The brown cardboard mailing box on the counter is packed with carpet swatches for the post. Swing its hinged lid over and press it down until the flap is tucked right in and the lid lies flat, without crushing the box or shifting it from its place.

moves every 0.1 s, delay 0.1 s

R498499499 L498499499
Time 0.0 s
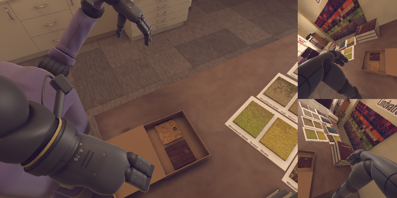C555 R485578267500600500595500469082t517489604i526592607m507592607e411582245 L484588373500600500405500531082t517511604i526408607m507408607e437592432

Lt509494502i500497499m500497499
Lt536472499i500489497m500489497
Lt550446486i500473488m500473488
Lt539428469i500473486m500473486
Lt502426460i500479486m500479486
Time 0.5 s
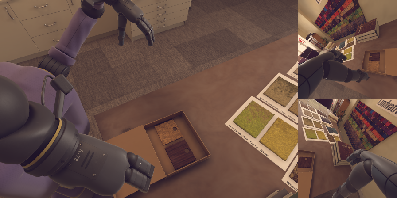C555 R485578267500600500595500469082t517489604i526592607m507592607e411582245 L484588373500600500405500531063t569463593i526385597m507385597e437592432

Lt483449471i500489491m500489491
Li500493494m500493494
Lt490493496i500495495m500495495
Lt495497499i500496496m500496496
L499511499500504499500
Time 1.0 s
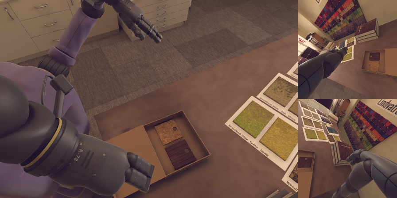C555 R485578267500600500595500469082t517489604i526592607m507592607e411582245 L484588373500600500405500531026t553413564i526371586m507371586e437593432

L500530499499510498500
L504544500498515497500
L510549501498516496500i500500499m500500499
L512550500498516497500i500501500m500501500
L510552499498517497500e494533518
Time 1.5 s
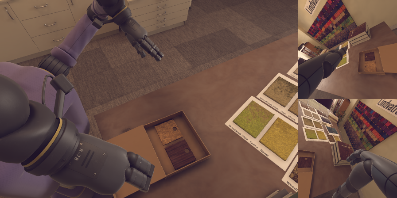C555 R485578268500600500595500470082t517489604i526592607m507592607e411582245 L488611373505600497416506554026t552412564i526370584m507370584e437609442

L504552498498517497500e490529517
L497551497497517497500
L490550496497517497500i500500501m500500501
L484548496497517497500
L480544495497517498500i500499500m500499500
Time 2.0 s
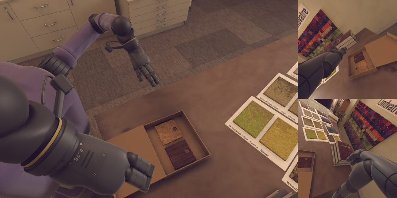C555 R485578267500600500595500470082t517489604i526592607m507592607e411582245 L486639371509599490438513577026t552412564i526371585m507371585e430625451

L478543494497518498500
L476541493496518498500
L475539493496517498500
L473539492496517499500i500500499m500500499
L474538491496518499500i500501500m500501500
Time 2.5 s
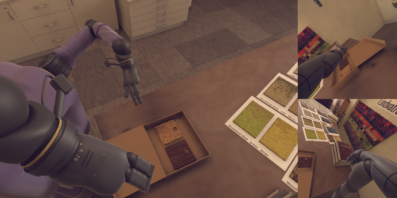C555 R485578267500600500595500470082t517489604i526592607m507592607e411582245 L474661367507598480466521592026t552412564i526370584m507370584e421634455

L474539491497518499500
L474539490497517499500
L475540489496517500500
L477540489496518500500i500500501m500500501
L483538490497516499500
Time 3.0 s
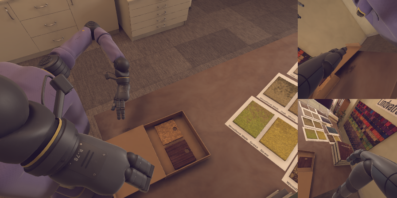C555 R485578267500600500595500470082t517489604i526592607m507592607e411582245 L461684361500596472498528596026t552412564i526371585m507371585e422636455

L488534490497513499500i500499500m500499500
L492523493498509500500
L496509497
hold
hold
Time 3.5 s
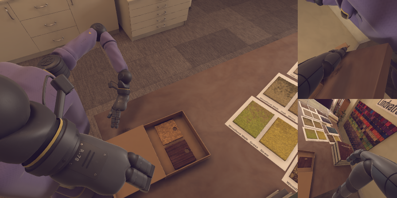C555 R485578267500600500595500470082t517489604i526592607m507592607e411582245 L458694358496595469511531595026t552412564i526370584m507370584e428636452

hold
hold
hold
L498497499
hold
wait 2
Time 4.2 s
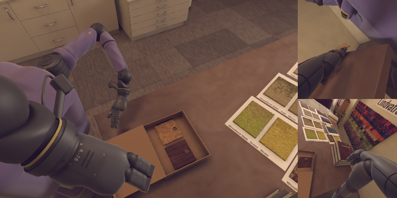C555 R485578267500600500595500470082t517489604i526592607m507592607e411582245 L458694358497595469511531595026t552412564i526370584m507370584e428636452

L499511496
L500522493
L502524489
L503518486
L504510484
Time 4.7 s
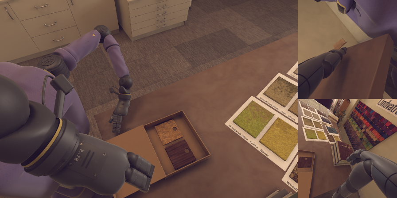C555 R485578267500600500595500470082t517489604i526592607m507592607e411582245 L459703354496595469511531595026t552412564i526370584m507370584e436637447

L505502483
L505498484
L503495486
L501488492
L499480497
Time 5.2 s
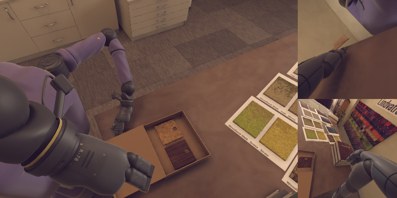C555 R485578267500600500595500470082t517489604i526592607m507592607e411582245 L462702347496595469511531595026t552412564i526370585m507370585e443637443

L500472500m500502502
L502465501
L508459504500499500500e492487507
L514455507500498500500m500501500
L522456510500496500500m500499499
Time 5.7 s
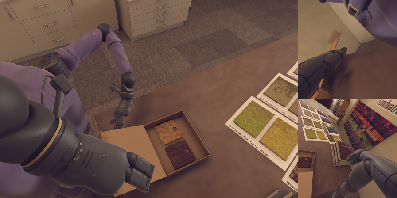C555 R485578267500600500595500470082t517489604i526592607m507592607e411582245 L466683349497595469509531595025t552412564i526371586m507371586e438631446

L527461512500494500500
L531466515501493500500m500499498
L532470516503492500500m500499498
L535476516506490500500m500500499
L537481514509488500500m500501500
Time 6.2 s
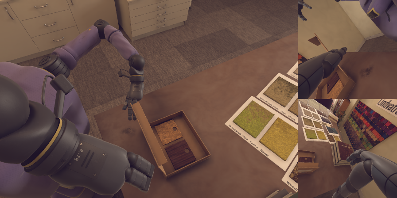C555 R485578267500600500595500470082t517489604i526592607m507592607e411582245 L483667358501596474496526596026t552412564i526370584m507370584e437628447

L539484507511488501500e517482483
L541486498511488501500
L543488490511488501500
L542492486510488501500
L542497485509488501500e528483463
